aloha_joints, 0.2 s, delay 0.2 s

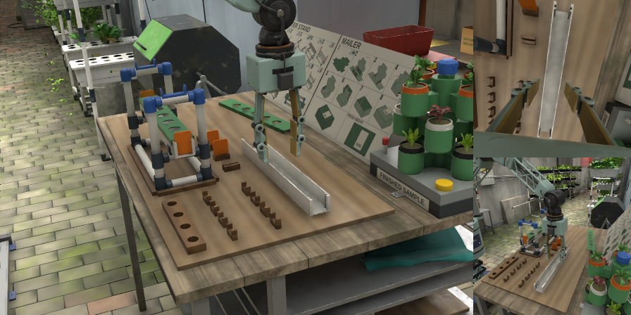R joints 7 54 71 0 55 83, 985 -115 95, 0 0 -100, 100 0 0, 72. Torso joints 153. Base. Camera 476 -1287 628, 29 87 -39, 93 -35 -7
[0.121, 0.940, 1.246, 0.003, 0.954, 1.448, 0.41, 0.153, 0.000, 0.000, 0.000]

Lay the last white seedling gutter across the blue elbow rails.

[0.121, 0.973, 1.256, 0.004, 0.911, 1.447, 0.41, 0.153, 0.000, 0.000, 0.000]
